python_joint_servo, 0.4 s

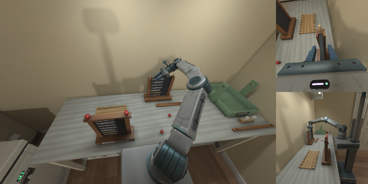R joints 46 65 52 54 3 85 79, 675 -126 279, 2 77 -64, 100 -4 -1, 37. Torso joints 606. Base. Camera 4 139 800, 70 -10 -71, -14 -99 0
arm.servo_j([0.807, 1.140, 0.902, 0.949, 0.057, 1.483, 1.376])
arm.gripper.move(0.037)
torso.move(0.606)
base.move(0.000, 0.000, 0.000)

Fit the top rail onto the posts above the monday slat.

arm.servo_j([0.802, 1.108, 0.904, 0.931, 0.065, 1.519, 1.392])
